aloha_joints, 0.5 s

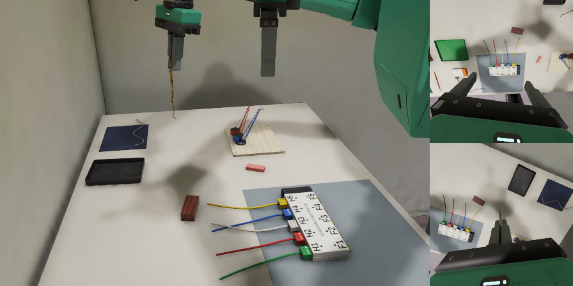R joints 102 9 -84 78 -85 93 -153, 629 59 304, 12 7 -99, 68 -73 3, 3. L joints 133 57 -104 121 -59 97 -116, 429 256 368, 0 0 -100, 0 -100 0, 110. Torso joints 604. Base. Camera 442 887 528, 11 -89 -45, -99 -11 -2
[2.318, 0.989, -1.813, 2.116, -1.029, 1.698, -2.030, 1.00, 1.778, 0.162, -1.474, 1.369, -1.488, 1.629, -2.672, 0.02, 0.604, 0.000, 0.000, 0.000]

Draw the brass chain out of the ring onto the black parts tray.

[2.315, 0.992, -1.815, 2.112, -1.033, 1.698, -2.036, 1.00, 1.776, 0.157, -1.475, 1.359, -1.490, 1.628, -2.676, 0.05, 0.604, 0.000, 0.000, 0.000]
